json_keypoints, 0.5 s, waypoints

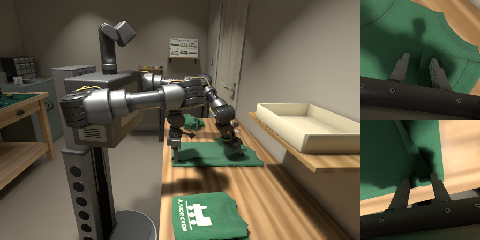R 339 59 26, 2 -9 -100, 20 -98 9, 40. L 665 200 30, 44 39 -81, 67 -74 0, 40. Base. Camera 485 -828 566, -13 93 -34, 99 15 2
{"right": {"points": [336.3, 69.3, 145.5, 332.6, 88.3, 23.3, 344.8, 29.5, 28.6]}, "left": {"points": [612.9, 153.5, 127.6, 685.2, 177.8, 30.3, 645.3, 222.3, 30.1]}, "base": [0.0, 0.0, 0.000]}

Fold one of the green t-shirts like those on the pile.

{"right": {"points": [331.3, 93.9, 152.6, 321.0, 140.6, 38.5, 333.5, 82.3, 29.4]}, "left": {"points": [567.5, 203.2, 136.5, 640.8, 227.3, 39.8, 601.5, 272.4, 39.8]}}
